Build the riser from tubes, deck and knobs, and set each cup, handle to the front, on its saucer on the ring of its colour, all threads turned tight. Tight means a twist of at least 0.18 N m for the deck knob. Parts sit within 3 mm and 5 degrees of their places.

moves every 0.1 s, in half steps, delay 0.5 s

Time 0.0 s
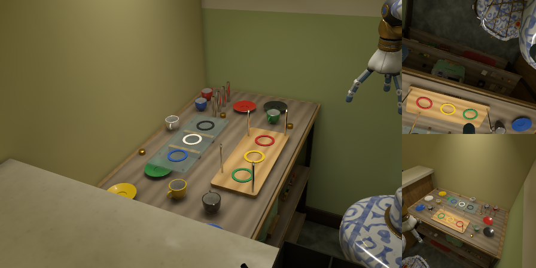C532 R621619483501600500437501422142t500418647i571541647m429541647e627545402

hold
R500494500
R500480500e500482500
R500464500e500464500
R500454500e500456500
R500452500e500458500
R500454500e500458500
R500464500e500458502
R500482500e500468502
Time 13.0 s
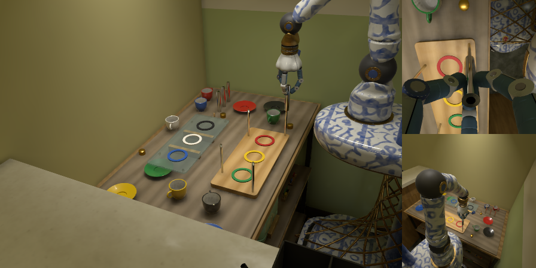C532 R571645557502600502547501412011t500488645i513507646m489507645e626531528

R500572500t501516491m519492489
R500574502
R500570500
R502566500
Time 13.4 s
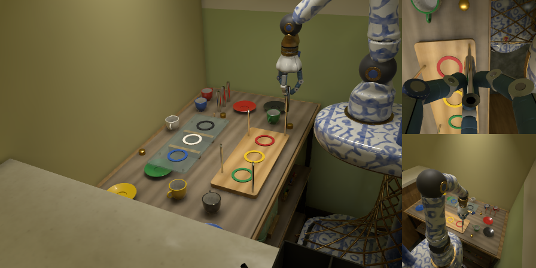C532 R571647557501600502547501412010t500488645i513507646m489506645e625531530

R502558502t501515491i475485482m520494489
R502540502
R502526500t501512494i481488488m515495492
R502512500t500504498i493496497m505498498
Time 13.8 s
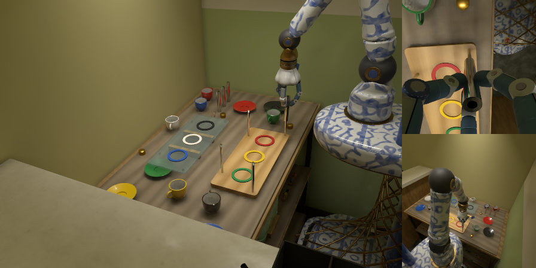C532 R570661557502600502548501412010t500488645i514508646m489506644e613534538

Rt500499500i501500500m499500500
Rt500499500i501501500
Rt500499500i502501500m499501500
Rt500498500m499501500
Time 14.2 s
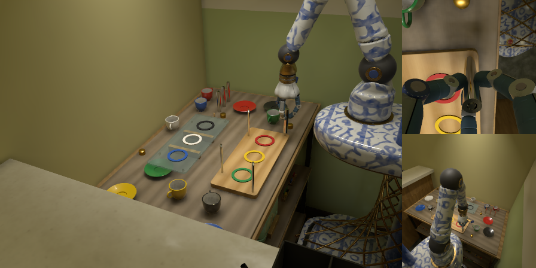C532 R570673557502600502548501412010t500489645i513508646m489506645e604538543

Rt500493500i505502500m496504500
Rt500490500i505503500m493506500
Rt500492501i504502500m493505501
Rm496503501
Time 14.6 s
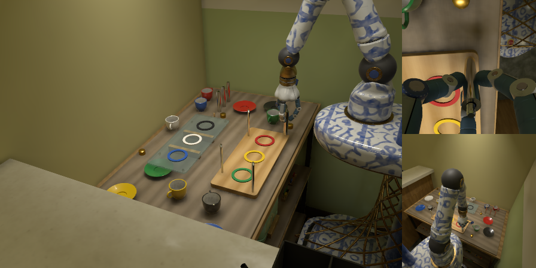C532 R571674557502600502548501412015t500486646i515509647m487506645e604538543

hold
hold
R500484500i501500500
R500464500
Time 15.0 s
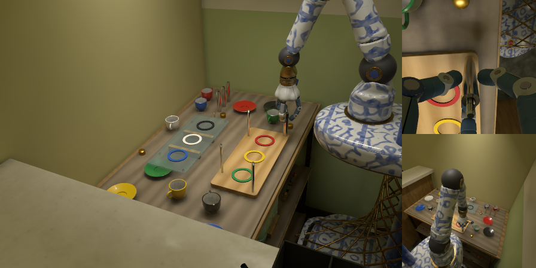C532 R571674557502600502548501412027t500479646i519511646m482510645e604538543

R500442500
R500428502t500498500i502501500m498501500
R494430510
R486444518
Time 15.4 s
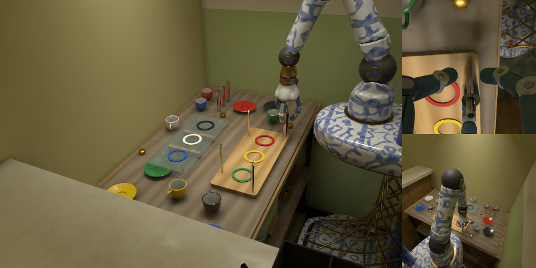C532 R571672557501600502548501412031t500476647i520512647m480512646e605538542

R476470532
R468494546
R462518554
R462534554
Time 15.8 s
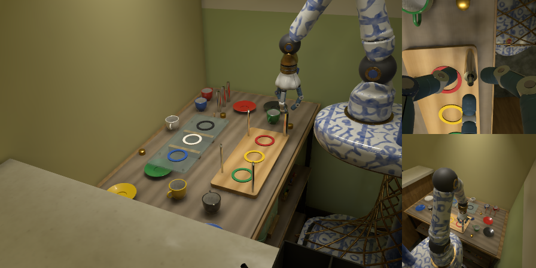C532 R570658558501600502547501412034t500475647i522512647m479513646e617533536

R470532542
R482524528
R492514512
hold
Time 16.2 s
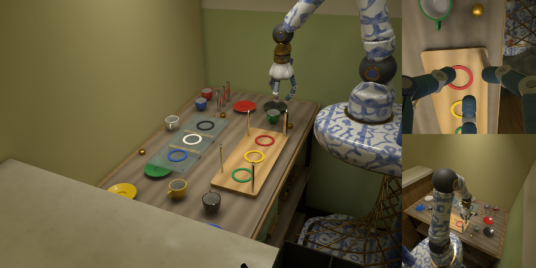C532 R564656567502600502548500412036t500474647i522513647m478513646e613535540

hold
R500498500
B501499500
B505492500
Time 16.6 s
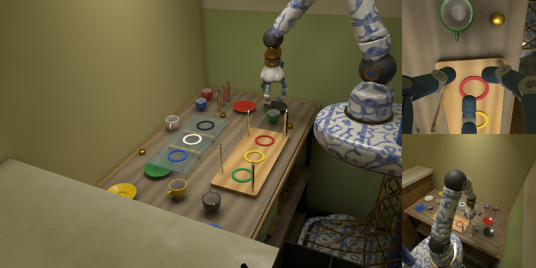C532 R559662573502600502548500412036t500474647i522513647m478513646e606538547

B513479500
B520467501
B525459501
B526459500
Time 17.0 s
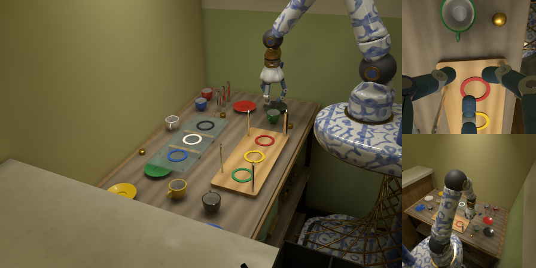C532 R559662573502600502547501412036t500474647i522513647m478513646e606538547

B522464500
B515475500
hold
hold
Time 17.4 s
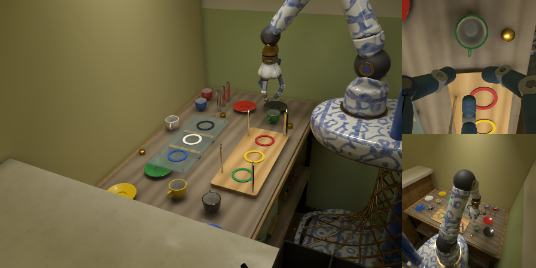C532 R558662588502600502548501412036t500474647i522513647m478513646e605538562

hold
hold
hold
hold
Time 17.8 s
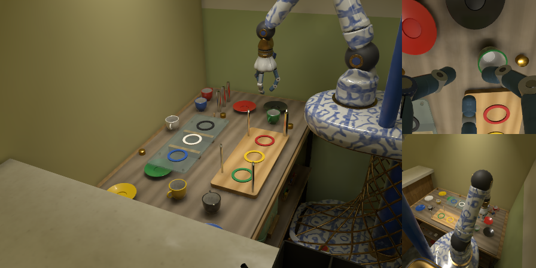C532 R557662602502600502548501412036t500474647i522513647m478513646e604538575

hold
hold
R494498518500504500500
R484494538500510500500
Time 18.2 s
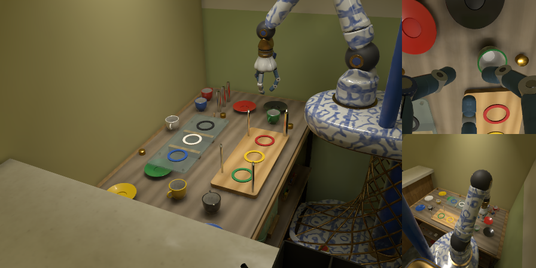C532 R557662601502600502548501412036t500474647i522513647m478513646e604538574

R472494558500526500500
R460496570500540502500
R449498580500550502500
R443498584500554502500
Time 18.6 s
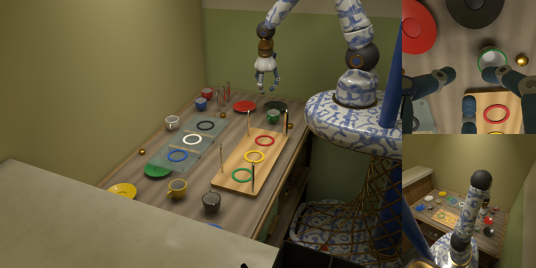C532 R557661602502600502547501412036t500474647i522513647m478513646e604539575

R439500586502554502500
R439502584502554502500
R437504582502556502500
R435508580502554502500
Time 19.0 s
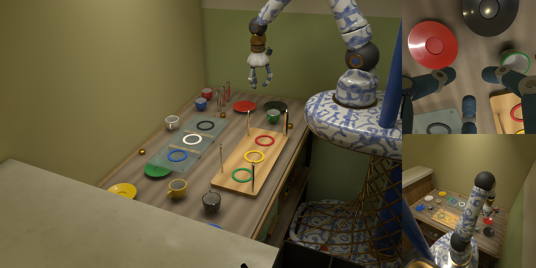C532 R549660617502600501521501402036t500474647i522513647m478513646e598544582

R439510574500550504500
R446514566500544504500
R460516550502530502500
R472518530502514502500
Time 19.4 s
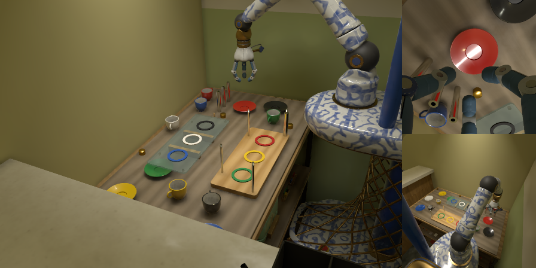C532 R535661635501600501479501402036t500474647i522513647m478513646e587555590

R486510514502506502500
hold
R500500500
hold
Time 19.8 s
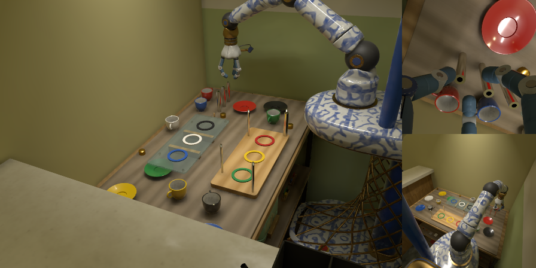C532 R524664649501600500450501414036t500474647i522513647m478513646e579569598

R500502500
R498516498
R498532496
R496544496
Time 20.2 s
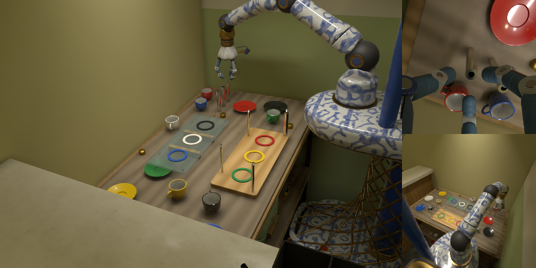C532 R522665651500600501447501415036t500474647i522513647m478513646e577572599

R498550498t500504500i497499500m502499500
R498542500t500509500i493496500m507496500
R500528500t500513500i490494500m510494500
R500514500500500500500t500512500i489494500m510494500
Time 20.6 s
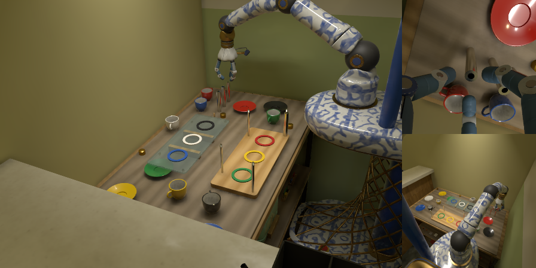C532 R522669651500600501448501415036t500474647i522513647m478513646e577574599

Rt500506500i495497500m504497500
Rm502499500
Rt500507496i491495495m509495495
Rt500514492i483490489m517490489
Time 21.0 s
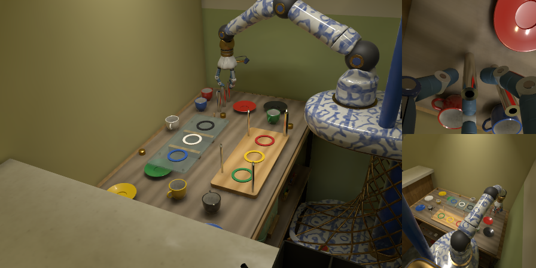C532 R521677651500600501448501415023t500482647i517510647m482510647e575578601

Rt500516490i479488486m520488486
Rt500512494i485491491m515491491
Rt500503499i495498498m505497498
Rt500498501i501501501m499500501
